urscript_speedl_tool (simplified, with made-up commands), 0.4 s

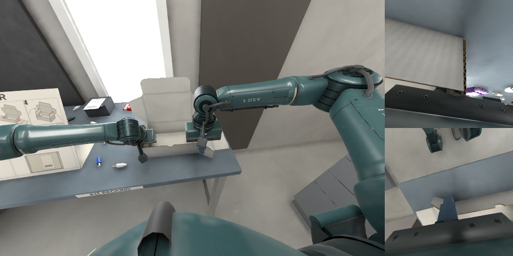R 33 375 303, -1 100 0, -99 -1 -11, 0. L -205 428 401, -7 82 57, -99 0 -12, 10. Base. Camera 449, 0 66 75, 100 0 0

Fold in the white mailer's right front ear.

right: speedl(in_tool([-0.005, -0.007, 0.013, 0.00, 0.00, 0.00]), a=5)
right: rq_move(248)
left: speedl(in_tool([-0.007, 0.004, -0.016, 0.00, 0.00, 0.01]), a=5)
left: rq_move(255)
set_base([0.000, 0.000, 0.000])
